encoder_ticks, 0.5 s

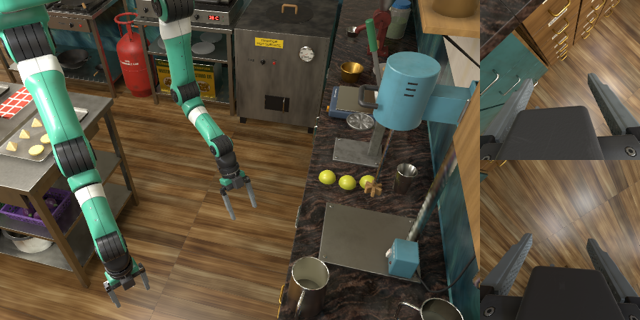R joints 6 39 16 0 -55 -7, 389 -243 82, 0 0 -100, 0 -100 0, 80. L joints 0 -7 80 0 -45 0, 330 200 84, 48 0 -88, 0 -100 0, 80. Torso joints 605. Base. Camera 1020 -283 1121, -60 41 -69, 58 81 -2
2122,2494,2228,2050,1423,1973,80,2047,1970,2962,2046,1538,2050,80,605,0,0,2048

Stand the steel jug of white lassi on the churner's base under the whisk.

2121,2486,2245,2048,1412,1975,80,2047,1969,2963,2048,1538,2049,80,605,94,37,1936
